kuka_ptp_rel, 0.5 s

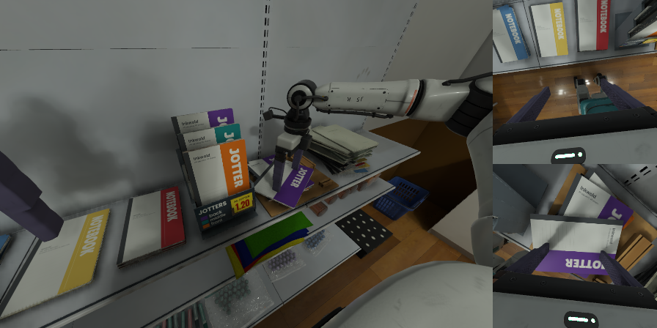R joints 123 61 -122 99 -75 85 8, 455 -357 57, 0 0 -100, 42 -91 0, 128. L joints 149 39 -109 107 -43 98 -117, 333 166 263, 0 0 -100, 0 -100 0, 128. Torso joints 391. Base. Head -28 36. Camera 146 -41 416, 71 -38 -59, -47 -88 0

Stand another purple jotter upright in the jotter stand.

R: PTP_REL {A1 2.01, A2 3.87, A3 -0.29, A4 6.28, A5 -1.12, A6 0.63, A7 32.27}
L: PTP_REL {A1 0.05, A2 -0.04, A3 0.03, A4 0.04, A5 0.05, A6 0.00, A7 0.07}
